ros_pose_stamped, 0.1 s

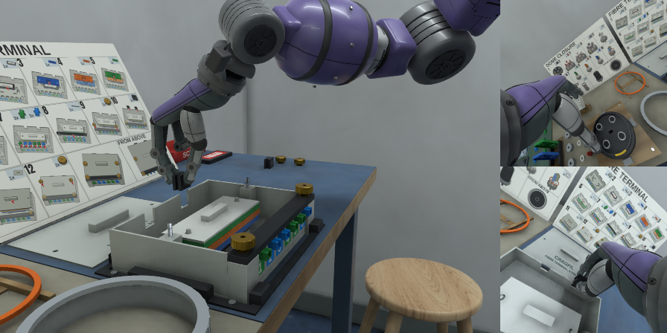R 499 -99 79, 0 0 -100, 100 0 0, 9, tips 15 35 124, 23 59 125, 6 60 125, -10 43 56. L 411 353 255, 0 0 -100, -100 0 0, 96, tips 15 12 123, 21 -106 124, 4 -106 125, -13 -107 122. Base. Camera 156 400 245, 41 -88 -25, -91 -42 -1
right_pose: {position: {x: 0.4985, y: -0.0987, z: 0.0790}, orientation: {x: -0.707, y: -0.707, z: 0.001, w: 0.000}}
right_gripper: {position: 0.0095}
right_thumb: {thumb_x: 0.0147, thumb_y: 0.0348, thumb_z: 0.1237}
right_index: {index_x: 0.0232, index_y: 0.0589, index_z: 0.1251}
right_middle: {middle_x: 0.0059, middle_y: 0.0597, middle_z: 0.1246}
right_ring: {ring_x: -0.0103, ring_y: 0.0430, ring_z: 0.0558}
left_pose: {position: {x: 0.4115, y: 0.3529, z: 0.2550}, orientation: {x: -0.707, y: 0.707, z: 0.000, w: 0.000}}
left_gripper: {position: 0.0960}
left_thumb: {thumb_x: 0.0150, thumb_y: 0.0120, thumb_z: 0.1231}
left_index: {index_x: 0.0211, index_y: -0.1057, index_z: 0.1242}
left_middle: {middle_x: 0.0039, middle_y: -0.1062, middle_z: 0.1253}
left_ring: {ring_x: -0.0126, ring_y: -0.1069, ring_z: 0.1215}
base: {forward: 0.0000, left: 0.0000, turn_left: 0.000}

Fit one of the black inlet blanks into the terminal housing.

right_pose: {position: {x: 0.4979, y: -0.0989, z: 0.0785}, orientation: {x: -0.710, y: -0.704, z: 0.001, w: -0.002}}
right_gripper: {position: 0.0000}
right_thumb: {thumb_x: 0.0156, thumb_y: 0.0473, thumb_z: 0.1198}
right_index: {index_x: 0.0223, index_y: 0.0529, index_z: 0.1229}
right_middle: {middle_x: 0.0056, middle_y: 0.0552, middle_z: 0.1228}
right_ring: {ring_x: -0.0103, ring_y: 0.0428, ring_z: 0.0559}
base: {forward: 0.0000, left: -0.0002, turn_left: 0.000}
